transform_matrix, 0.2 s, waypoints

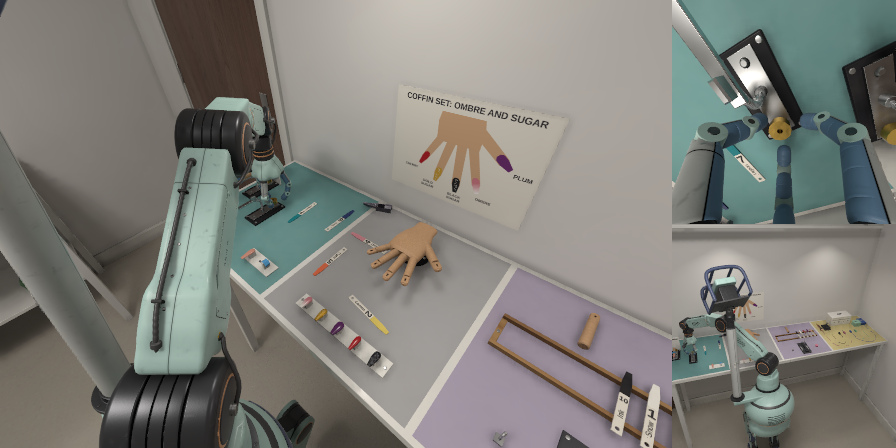R 422 465 883, -1 0 -100, 83 56 -1, 43, tips 0 -30 147, 25 15 147, -25 15 147. Base. Camera 22 -243 1449, 51 55 -66, 69 -72 -6
matrix: -0.557 0.831 -0.010 0.422 0.831 0.557 -0.001 0.465 0.005 -0.009 -1.000 0.883; gripper: 0.043; thumb: 0.000 -0.030 0.147; index: 0.025 0.015 0.147; middle: -0.025 0.015 0.147
base: 0.000 0.000 0.000

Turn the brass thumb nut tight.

matrix: -0.627 0.779 -0.006 0.425 0.779 0.627 -0.004 0.467 0.001 -0.008 -1.000 0.883; index: 0.026 0.015 0.147
